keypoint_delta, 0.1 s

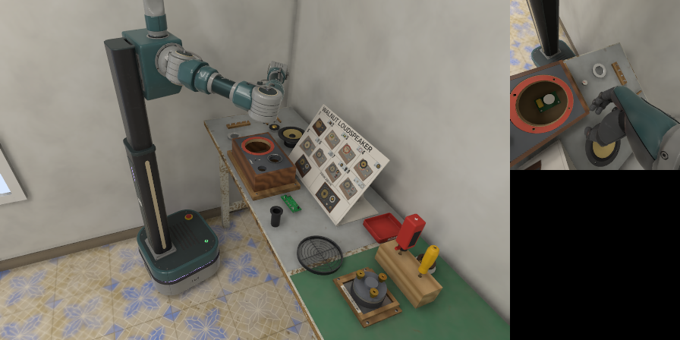R 86 725 1282, 32 91 -26, -69 41 60, 33, tips 15 22 125, 24 70 125, 6 71 125, -10 41 66, -22 39 60. Base. Camera 898, 2 62 79, 100 -3 0

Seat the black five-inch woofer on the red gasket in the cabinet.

R499509530527485505531490488t500502499i500499500m500499500r500500499l500500499 B500500500
